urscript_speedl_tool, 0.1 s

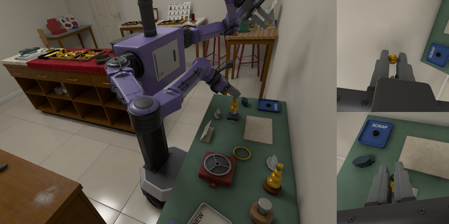R 251 440 701, 75 66 2, 3 0 -100, 11. L 370 180 778, 57 62 -55, -63 75 19, 16. Base. Camera 578, -7 58 81, 99 13 0

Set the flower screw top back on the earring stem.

speedl(in_tool([0.004, 0.000, -0.001, 0.00, 0.00, 0.00]), a=5) # right
rq_move(178) # right
speedl(in_tool([0.017, 0.039, 0.024, -0.11, -0.11, -0.20]), a=5) # left
rq_move(222) # left
set_base([0.000, 0.000, 0.00])
